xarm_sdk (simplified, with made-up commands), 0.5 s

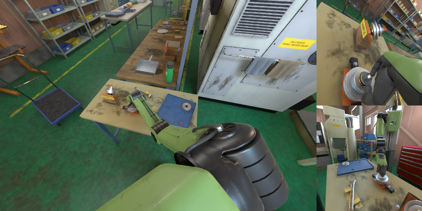R 657 -139 923, 2 -10 -99, 98 19 0, 13, tips 18 28 107, 17 67 108, 6 44 74, -10 41 66. Base. Head -32 54. Camera 112 -39 1614, 50 -31 -80, -53 -85 0
arm.set_servo_cartesian([657.4, -138.7, 923.2, 179.8, 6.1, 101.0])
arm.set_gripper_position(113)
arm.move_thumb(17.6, 28.0, 106.5)
arm.move_index(17.4, 67.5, 108.0)
arm.move_middle(5.7, 43.9, 73.9)
arm.move_ring(-10.1, 40.6, 65.5)
base.move(0.0, 0.0, 0.0)
head.move(-32.0, 53.6)

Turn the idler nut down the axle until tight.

arm.set_servo_cartesian([669.8, -122.8, 923.0, 179.9, 5.9, 103.1])
arm.set_gripper_position(103)
arm.move_thumb(17.8, 27.8, 106.7)
arm.move_index(17.5, 66.2, 108.1)
arm.move_middle(5.7, 43.9, 74.1)
arm.move_ring(-10.1, 40.8, 65.5)
base.move(-0.1, 0.0, -0.1)
